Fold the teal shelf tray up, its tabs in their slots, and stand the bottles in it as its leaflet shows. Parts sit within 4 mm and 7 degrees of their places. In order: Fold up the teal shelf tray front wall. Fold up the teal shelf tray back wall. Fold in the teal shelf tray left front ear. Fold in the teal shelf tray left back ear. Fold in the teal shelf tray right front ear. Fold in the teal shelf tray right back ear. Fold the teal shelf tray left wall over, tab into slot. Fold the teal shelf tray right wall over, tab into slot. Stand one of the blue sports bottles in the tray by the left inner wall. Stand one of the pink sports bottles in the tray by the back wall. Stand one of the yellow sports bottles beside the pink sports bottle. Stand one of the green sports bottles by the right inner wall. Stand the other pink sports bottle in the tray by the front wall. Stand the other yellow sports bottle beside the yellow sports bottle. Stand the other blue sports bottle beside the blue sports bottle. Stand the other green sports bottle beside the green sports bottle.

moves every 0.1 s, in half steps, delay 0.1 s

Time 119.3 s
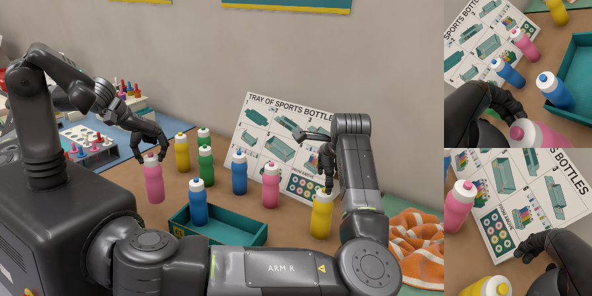C528 R563627438500600500513500599073t515503625i523591626m506591626r490541566l479539560e549609343 L448617455499600500406500467034t515480624i524430625m506431625r490457556l478458551e358584487

L578498417500506500500
L578498419500506500500t502474493i498513497m500513496
L583498427500508498500e624474480
L587500444500508498500e609484474
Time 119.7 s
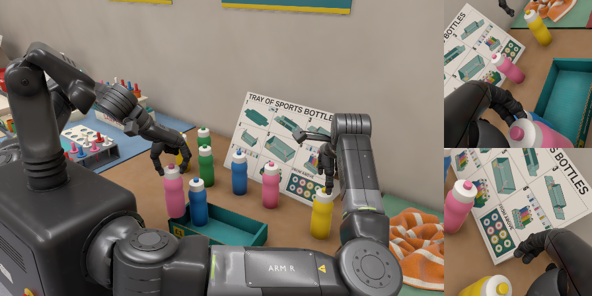C528 R563627438500600500512500599073t515503625i523591626m506591626r490541566l479539560e549609343 L465617439499600500404499471034t515480624i524430625m506431625r490457556l478458551e386577488

L586502489500508498500t501476494i499512497m500512496e572504484
L581504537500508498500e536522497
L562506567t501477494e505528507
L545506571500504498500i498511497m500511496e494524509
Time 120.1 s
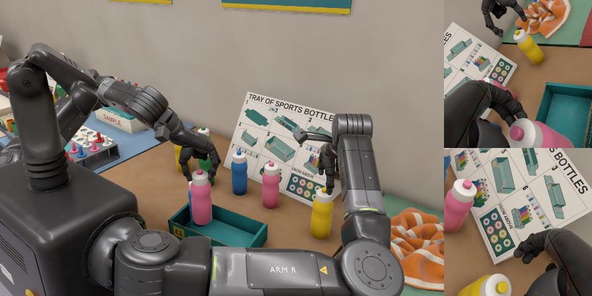C528 R564627437500600500513500599073t515503625i523591626m506591626r490541566l479539560e549609343 L484618435499600500403499477035t515480624i524430625m506431625r490457556l478458551e402576485

L523502546t501478495
L507498517
hold
L496498499t502477494
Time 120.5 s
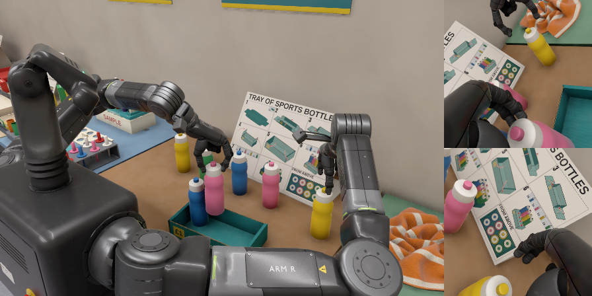C528 R563627438500600500513500599073t515503625i523591626m506591626r490541566l479539560e549609343 L490619445500600500402499479035t515480624i524430625m506431625r490457556l478458551e402580486

hold
Lt502475494m499512496
L496498503t502474493i499512497
hold
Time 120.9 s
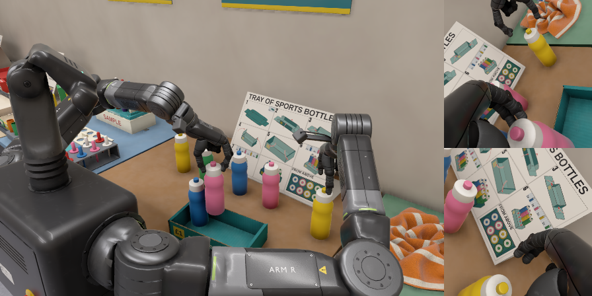C528 R563627437500600500513500599073t515503625i523591626m506591626r490541566l479539560e549609343 L490619445500600500402500479035t515480624i524430625m506431625r490457556l478458551e401580486

L496498501
Li498512497
hold
hold
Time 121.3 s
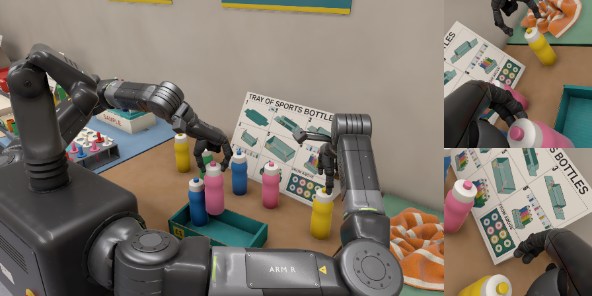C528 R563627437500600500512500599073t515503625i523591626m506591626r490541566l479539560e549609343 L490619445500600500402500479034t515480624i524430625m506431625r490457556l478458551e401580486

R498506498t500504500i500497500m500495500 L493504504
R498518498t500510500i500492500m500489500 L489512506t502475494
R498532498t500510500i500491500m500488500 L491524504
R498538500t500510500i500491500m500488500 L494536501
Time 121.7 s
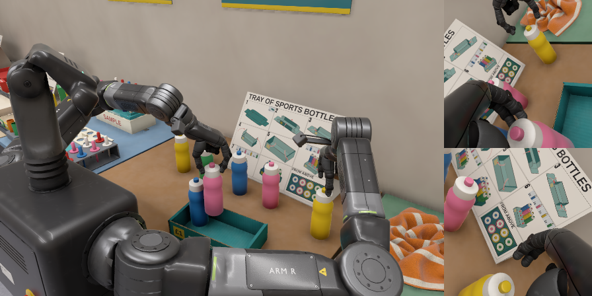C528 R563630437500600500513500599060t515509625i523586626m506583626r490541566l479539560e549610342 L489621446500600500402500479035t515480624i524430625m506431625r490457556l478458551e400581487

R498536500t500509500i500490500m500488500e498508490 L498552500
R498528498t500509500i500489500m500494500 L498562500t502477494i498511497
R496518499t500509500i500494500m500494500 L496554499
R496512501t500499499i500496499m500499499 L496540499
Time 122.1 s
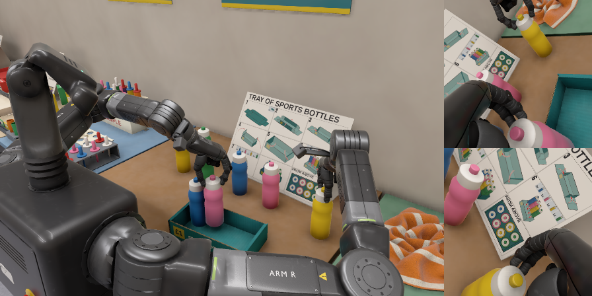C528 R564637437500600500512500599039t515519625i523574626m506571626r490541566l479539560e549612340 L489631446500600500402500479035t515480624i524430625m506431625r490457556l478458551e400586488

Rt501513497i500492498m500492497r500500499l500500499 L498520500t501476494
Rt503528492i499485496m499486495r500500497l500500497 L498512500
R498500498t505539486i498481495m499482493l501500497
Rr500500497
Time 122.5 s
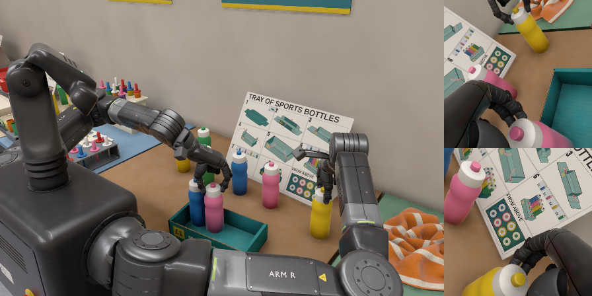C528 R564638437500600500512500599034t515521624i524571625m506568625r490541564l478539558e549613340 L489637446500600500402500479035t515480624i524430625m506431625r490457556l478458551e400590488

Ri498480494m500483493r500500497l501501498
Rt504535488i498481495m500483494l501500498
Rt503532490i498482496m500485495r500500497l500500498
R496494501t503527492i498485496m500487496l500500498 Lt501481496i499509498m500509497
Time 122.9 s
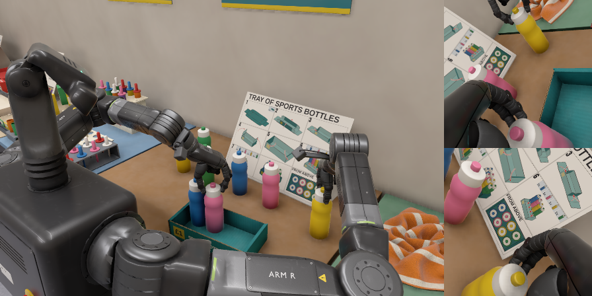C528 R564638437500600500513500599033t515521624i525571625m506568625r490540560l479540555e549613340 L489637446500600500402500479035t515480624i524430625m506431625r490457556l478458551e400590488

R488464500500494500500t502523494i498487497m500489497r500501497l500500498 Lt500493499i500503499m500503499
R474430501500488500500t502520495i498489497m499491497l500501498 Lt500501500i500499500m500499500
R449416502500486500500t502517496i498490498m499492497 L496498499t500501500i500499500
R423428501500486500500t502516497i498491498r499501499l500501499 L496496499t500501500i500498500m500498500
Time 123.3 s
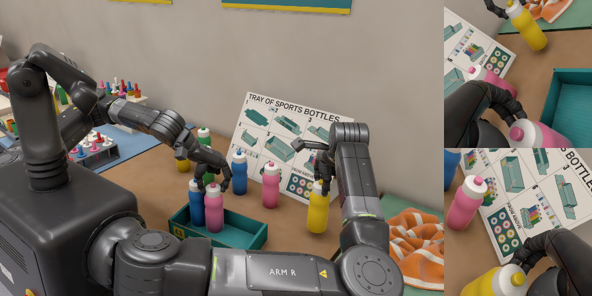C528 R560630437500600500507500600034t515521624i524571626m506569625r491541557l479540552e549611341 L489637446500600500402500479038t515482624i524429625m506430625r490457556l478458551e400590488

R409446502500486500500t502517496i498490498r499501499l500501499 Lt500501500i500497500m500497500
R402460501500486500500t502522495i499489497m500491497 L498488500t500505500i500494500m500493500r500501501l500501501
R396474502498486500500t502524494i499487497m500490497r500501499 L498456502500496500500t500509500i500489500m500488500r500501502
R393484503498486500500t502526493i498486497m500489496 L496426509500494500500t500513500i500485500m500485500r500502506l501502505e493456495
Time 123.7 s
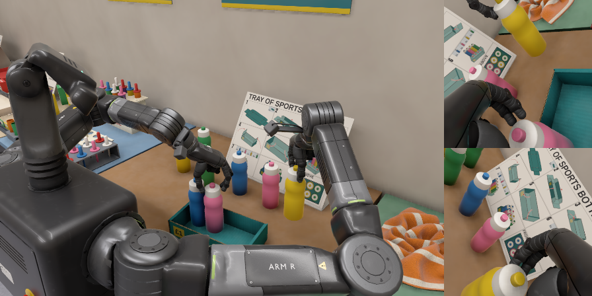C528 R542620437500600500497500600034t515520624i524571625m506568625r490542556l478541551e549607344 L489636446500600500402500478047t515486624i524424625m506424626r490458556l478459551e400590488

R391490503500484500500t502527493e498494523 L494428540500492500500i500487500m501487500r500501504l501501504
R393496503500486500500t502526493e499494525 L488452576500490500500i500493500
R391500503500486500500 L487476600500488500500r500502503l500500502
R395504504498486500500t502524493 L485496609500490500500r500502503
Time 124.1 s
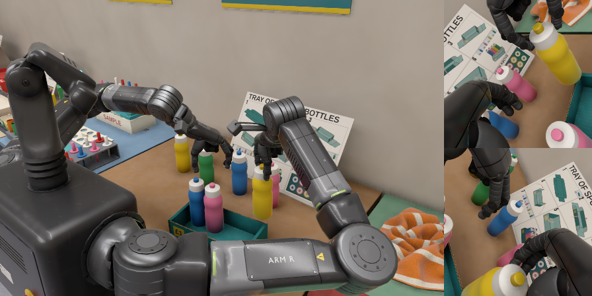C528 R522618437501600500488500599034t515521624i523571626m506568625r490543556l478542551e549606349 L488624454500600500404500473072t515497625i524410625m506410626r490459561l479460555e396583488

R407500502500488502500t502523494i499487497 L487502611500490500500r500501503l500500502
R425500501500490502500m500490497 L487504609500490500500l500500502
R457500498i499488497 L486504607502490500500r500499502
Rt502522495 L487504609502490500500l500500502e472510503
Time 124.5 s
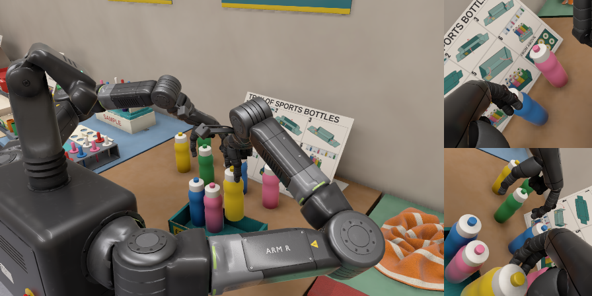C528 R502619438500600500479500598034t515521624i524571626m506568625r490543556l478542551e548606357 L485624480499600499406499465073t515497624i524410625m507409626r490461565l478460558e387587490

R498498498 L487504609502490500500e478508502
Rt502521495m500491497 L487502609500490498500e488510502
Ri498489497 L487504609500490500500e492512502
Rt502521495 L487502611502490500500e504508501
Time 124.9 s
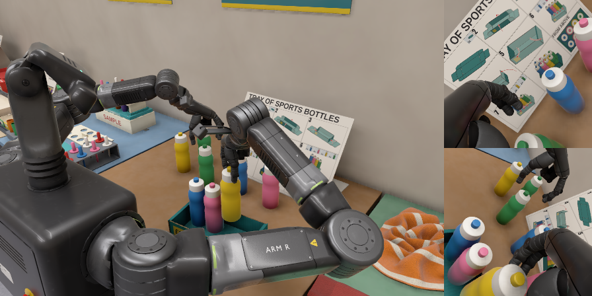C528 R501620438500600500479500598034t515520624i524571626m506568625r490543556l478542551e548606357 L482625500500600499409499459073t515497624i524410626m507409626r490460566l478460560e382589491

L489504608502490500500e510508500
Rt502522494 L488504606502492500500e518510500
L488502602502492500500e524508499
Rt502524494i499488497m499490496 L487502598502490500500e530506498
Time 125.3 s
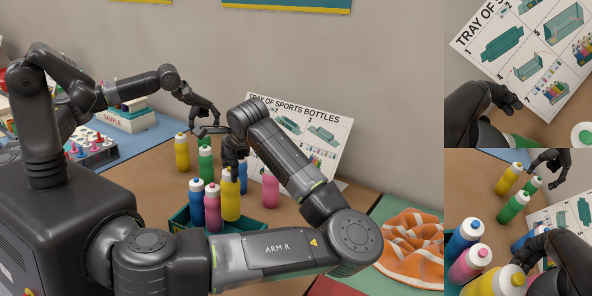C528 R501620438500600500479500598034t515521624i524571625m507568625r490543556l478542551e548606357 L479626526499600500412499453073t515497624i524410625m507409626r490460566l478460560e384591491

Rt502525494i499487497m499489496 L492500581502492498500e532502498
Rt502525493 L493502556502494500500
L495500527
Rt502524494i498487497
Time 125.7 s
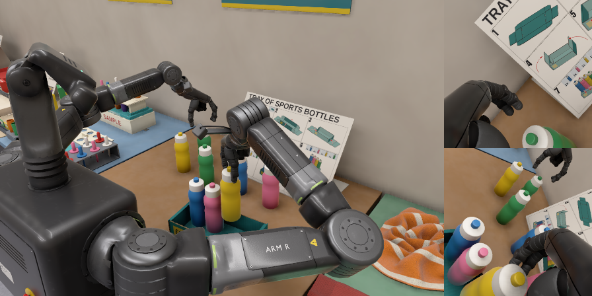C528 R501620438500600500479500598034t515521624i524571625m506568625r490543556l478542551e548606357 L477627541500600500414500449073t515497624i524410625m507409626r490460566l478460560e390592491

L500496498
hold
hold
Rt502523494m500490496
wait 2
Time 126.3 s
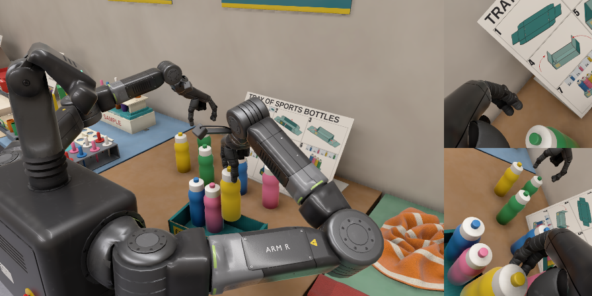C528 R501620438500600500479500598034t515521624i524571625m506568625r490543556l478542551e548606357 L477627542500600500414500448073t515497624i524410625m507409626r490460566l478460560e390592490

R500498498 L501496496
hold
L501496496
hold
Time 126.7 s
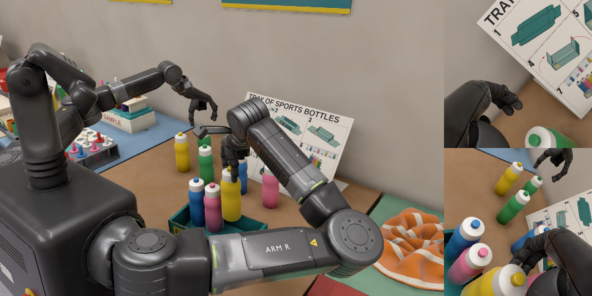C528 R501620438500600500479500598034t515521624i524571625m506568625r490543556l478542551e548606357 L478627542500600500414500448073t515497624i524410625m507409626r490460566l478460560e391592490

hold
R496504503 L498508498t500497500i500503500m500503500
R495512507 L498520498t500491500i500508500m500509500
R495526505 L498534498t500488500i500512500m500512500
R498538500 L500540498t500489500i500512500m500512500
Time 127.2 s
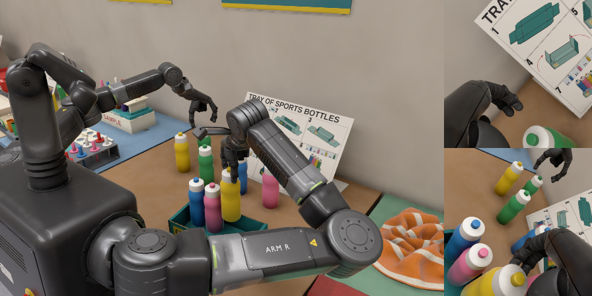C528 R501621439500600500479500598034t515521624i524571625m506568625r490543556l478542551e548607358 L478629542499600500414500448066t515494624i524413626m507413626r490460566l478460560e390593491

R500554498 L499538496t500490500i500512500m500512500
R500560498 L500528498t500490500i500511500m500511500
R498554498 L500518498t500491500i500506500m500506500
R497540496 L498512498t500495499i499503499m500503499
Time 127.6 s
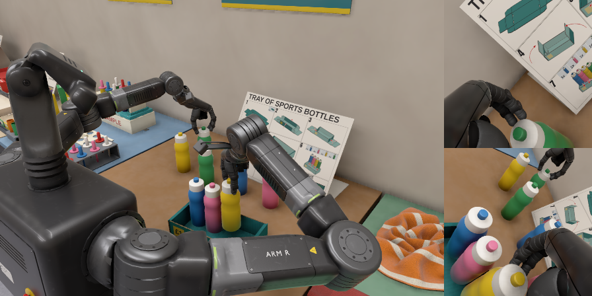C528 R501630439500600500479500598034t515521624i524571625m506568625r490543556l478542551e547613356 L478636542500600500414500448040t515482625i524427626m507427626r490460566l478460560e389597491

R500522498 Lt502480495i498510497m499509496r500500498l501500498
R500510500 L498504498t503466489i498517495m499516493r500500497
R500504500 Lt504465488i498518495m499516493l501500497
Lt504464487i498520494m500518493r500500497
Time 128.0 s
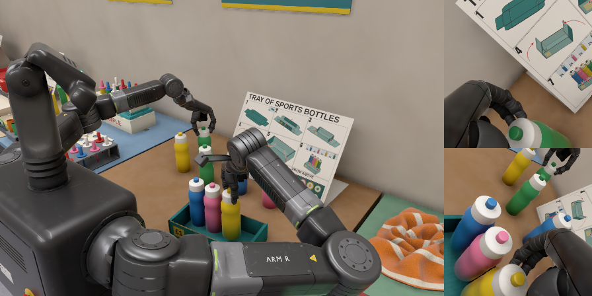C528 R501637439500600500479500598034t515521624i524571625m506568625r490543556l478542551e547616354 L478638542500600500414500448035t515480624i524430625m506430625r491460565l479460559e389597491

Lt503465488m500518494r500500497l500500498
Lt503467489i497519495m500517494l500500498
Lt503470490i497517495m499516494r499500497l500500498
Rt501518496i499490498m500493498 L500496498t502474493i498515497m499514496l500499498
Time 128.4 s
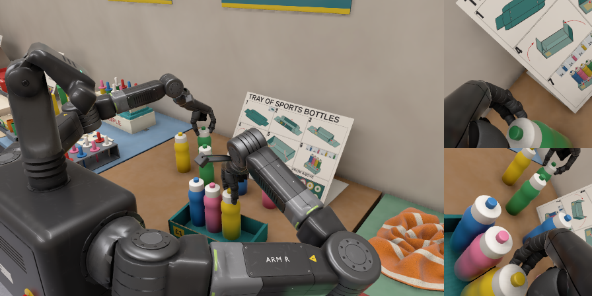C528 R501638439500600500479500598034t515521624i524571625m506568625r490543556l478542551e547616354 L478638542500600500414500448034t515479624i524430625m506430625r491460560l479460555e389597491

Rt500506499i500497499m500498499 L498464498498502500500t502476494i498514497m500512497r500499497l500499498
R498498498t500499500i500501500m500501500 L498422500500504500500t502478494i498513497l500499498
R497496496t500499500m500501500 L500390498500506498500t502480495i498512497m500511496l500499498e519448494
Rt500499500i500502500m500502500 L501382496500506500500t501482496i499511498m500509497r500499499e524440487
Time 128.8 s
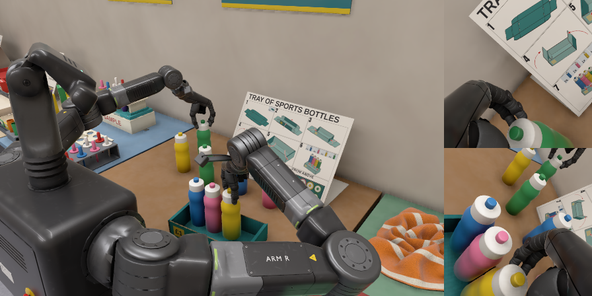C528 R501638439500600500479500598037t515518624i524572625m506569625r490543556l478542551e547616354 L478628542500600500413500450035t515480624i524430626m506430626r490459557l478459552e390594491

R500494498t500498500i500503500m500502500 L499380494500506500500l500499499
R500488498t500495500i500505500m500507500r500499501l500499501 L502384489500506500500t501480496r499499499
R502454498500508500500t500491500i500510500m500512500r500497503l500499504 L509392472500506500500i498510497r499499499
R507422496500518500500t500487500i500514500m500516500r500498506l500499503 L520406447500508500500
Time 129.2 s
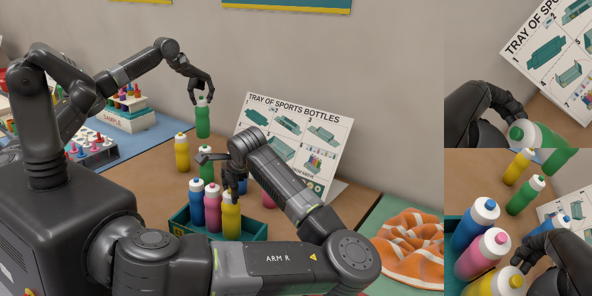C528 R501637439500600500479500598043t515516624i524576625m506572625r490542556l478541551e547615354 L478607541500600500412500453035t515480624i525431626m506430626r490458556l478458551e396583488

R538416484500526498500i500512500m500514500l501499506 L529432421500508500500t502481496r500499500
R570434470500528498500r500500503 L536462403500506500500t503479495e499476494
R594456459500528500500r500500502l501499504e511474433 L540484394500506500500t503478494i498511497m499510496
R603472455500526500500r500500502 L543492390500506500500t503477494m499511496
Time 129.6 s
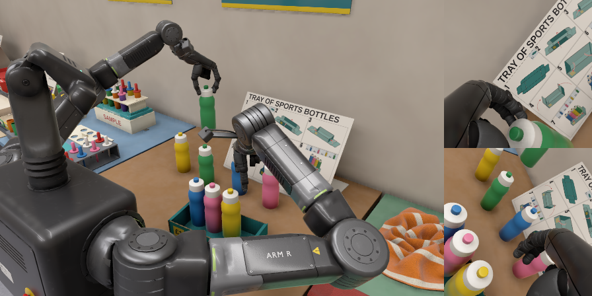C528 R511621436500600500497500600072t515503624i524590626m506590625r490540562l479539558e549608353 L485593524500600500409500458035t515480624i524430625m506430626r490457556l478458551e398575486

R605478455500526500500r500500502 L544496391500506500500t502476494i498513497
R606480457500526500500r500500502 L542500392500506500500t502474493i499514496m500512496
R604480457500526500500r500500502 L540498394500506500500t502473492
R602482458500524498500 L540498392498506500500t502473493i498514496e530486486
